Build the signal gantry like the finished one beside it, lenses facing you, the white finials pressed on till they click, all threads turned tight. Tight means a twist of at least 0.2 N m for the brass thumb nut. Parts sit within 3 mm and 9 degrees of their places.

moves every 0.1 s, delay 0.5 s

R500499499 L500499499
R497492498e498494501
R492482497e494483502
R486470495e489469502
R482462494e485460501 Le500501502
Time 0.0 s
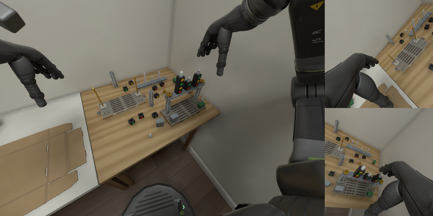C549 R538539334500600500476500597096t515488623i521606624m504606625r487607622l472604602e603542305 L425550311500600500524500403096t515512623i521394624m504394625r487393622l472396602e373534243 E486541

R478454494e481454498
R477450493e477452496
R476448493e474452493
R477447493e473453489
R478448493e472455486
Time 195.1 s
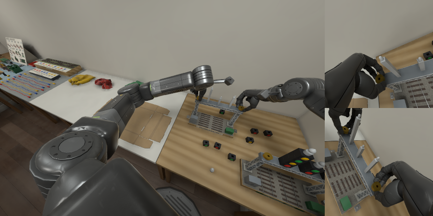C546 R595603346493600502489497599014t508533623i525562624m506560624r490540562l479540556e609553244 L547603367507600501476502403013t519468623i525440624m503439623r490459561l479460555e462577344 E540543

R492498500500540501500t509497502i500500501m500501501r500500505l500499505e477492525 L499498501500540499500t495494498i500499500m500501499
R493499501500540500500t509498502e472496529 L499499502500540499500t495495499
R497500501500535500500t507502500e474499525 L499499502500535499500t496493498
R499500500500520500500t507504500r500500502l500500502 L500499501500519499500t497489497i499505499m500505499
R501500499t506505499r500500502 Lt498482494i498509497m500508497
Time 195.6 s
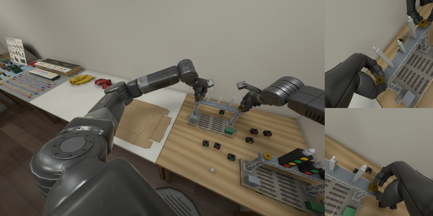C546 R597603346496600507554496584015t506533623i523564625m506563625r490541559l479540553e607543246 L547603368506600496420502439017t518471624i523440624m506438625r490458557l478458552e449574344 E540543

R502499498499502500500t505506499l500500502 L500499500501501500500t499480494i498510497m500509497
Rt504507499 Lt499481494
L500499501m499509497
Rt503508498 Lt498483495
R500499499500500500500t503509498 L500499499t498485495i499508498m499508497r499499499
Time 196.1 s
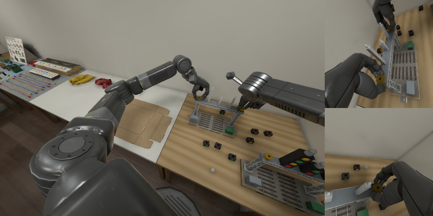C546 R595603346500600508588496547022t515526625i523563626m506563626r490540564l478539558e597540256 L547603368504600493401503487018t516470624i524438625m506437625r490458556l478458551e450573344 E540543

Rt502510498
Rt502510498 Lm500507497
Lt499484495
Rt502511497
Ri501499499 Lt499485496i499507498
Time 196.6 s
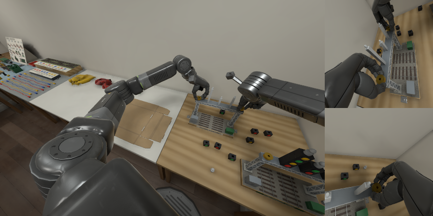C546 R595603346500600508589496546022t516527625i523563626m506563626r490540566l478539560e597540256 L547603368504600493401503488017t516470624i523439625m506438625r490458556l478458551e450573345 E540543

R503499499500499501500t502506497i501504499m501505499 L500499500500499500500t499493498i499503499m500503499
R504499500499498501500t502505497i501505499 L501499501500497500500t500501500i499500500m499500500
R505499500499496501500t502504498i500505500 L501499501500496500500i500499500m500499500
R504499499500496501500t502505498i499502500m500501500 L501499501500495500500t500501500i500498500m500498500
R503498499500486501500 L500499500500485500500t499501500i500498500m500497500
R503498499500470500500i500499500 L500498499500469500500t499502500i500497500m500497500
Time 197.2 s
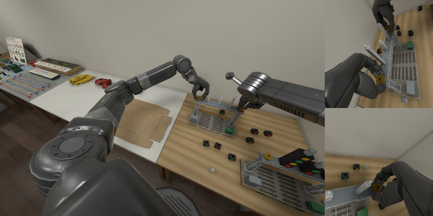C546 R594603346500600508588496547021t515528625i524564625m506564626r490540566l478539560e597540256 L547603368504600493401503487017t515470624i524439625m506437625r489457556l478458551e450573344 E540543

R504497499500459500500t501506499e524504476 L500498498500458500500
R504497499500455500500t500506499e521506478 L500498497500454500500
R503498499500456501500t498506499 L501498497500456500500i500498500m500499500r500501502l500501501
R503499499500459501500t497505499 L501498498501459500500m500499500r501504504l500500503
R503499499500461500500t496505499 L500499498500461501500t500499500l500500503
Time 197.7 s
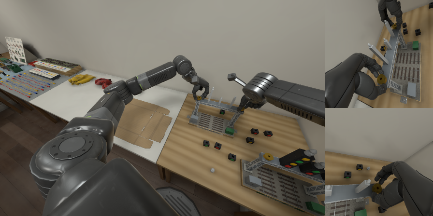C546 R595603346498600507579497561028t517526624i523569625m507568625r490540566l478539560e600540253 L547603368505600494404503471024t516474624i524435626m506435625r489457556l478458551e449573344 E540543

R501499499501462500500t495504500 L500499498500461501500r500502503l500500503
R500500499501461501500t495504500 L500500498500461500500r500500502
R501500500500461501500t495503500 L501500498500461500500r500500502l501502503
R502500500500459501500 L500500498500460501500r500500502l501502503e541501495
R500499500500468501500 L500500498500468501500
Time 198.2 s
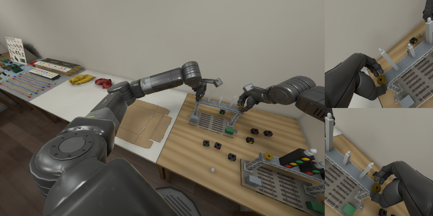C546 R595603347494600503517498598026t519527624i524568625m507568625r490540566l478539560e609544244 L547603368508600499450503414027t515475624i524433625m506433625r490460559l478459553e452574344 E540543

R499499498501483501500t501499500 L500499498500484501500r500500502
Rt502497500 L499499498l500500501
Rt502496500 Lr500499501
Rt502497500 Lr500499501
Lr500499501l501500501
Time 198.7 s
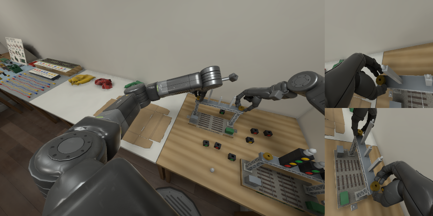C546 R596603347493600499451498587023t512530624i524568625m507568625r490540566l478539560e604556249 L547603368507600504516503401027t515474624i524432625m506432625r490461562l478461557e469577343 E540543

Lr500500502
R499499499 L500499499
L500499499
hold
hold
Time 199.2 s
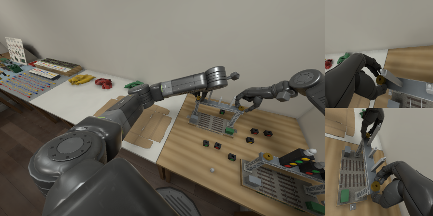C546 R595603346493600499445497583027t515526624i524568625m507568625r490540566l478539560e601557252 L547603368506600505523503403027t515474624i524432625m506432625r490460564l478461558e473577342 E540543

R499499498500504500500t500502500i500498500m500497500 L500499499500503500500t500497500i500504500m500503500
R498499498500510500500t500504500i500496500m500496500 L500499499500509500500t501490498i500505499m500504499
R498499498500522500500m500496500 L499499499500521500500t503470489i498515495m500513494r500499498l500500498
R499499498500532500500t500501500i500499500m499500500 L499498499500532500500t506454476i497522491m499520490r500500497
R499499498500538500500t501513497i499495499m499495498r500500499l501500499 L498498501500539499500t506455475i497520491m499520490l500500497e462494505
R500498499500539500500t504529489i498487496m499487495r500500497l501500497 L499497502500539499500t504460478i497519492m499519491r500500497
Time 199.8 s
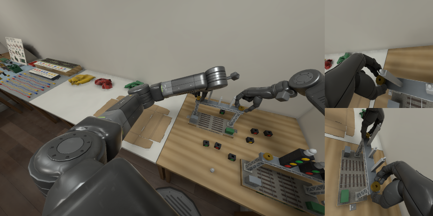C546 R595603346492600499445497583028t515526624i524568625m507568625r490540566l478539560e601557253 L547603368506600504523503403027t515474624i524432625m506433625r490460566l479461559e473577342 E540543

R500498500500540500500t506540480i497480492m499482491 L499497503500540499500t502467484i498515494m500515493r500500497l501499498
R500498501501540500500t507536482m500487493r500500497l501500497 L499497503500540499500t500471487i498513495m501512495r500500497l501499498
R499497501501540500500t508533486i496482494m500491497r500500497l501500497 L499497503501540499500t498476490i499510497m502509497r500500497l500499498
R498497501501540500500t509526490i497486496m500498501 L500497503501539499500t497481493i499507498m502506498l500500498
R498497502500541500500t509518494i497489497m500501502r499500497l500500498 L501497503500540499500t496485495i500505499m501505499r500499497l500500498
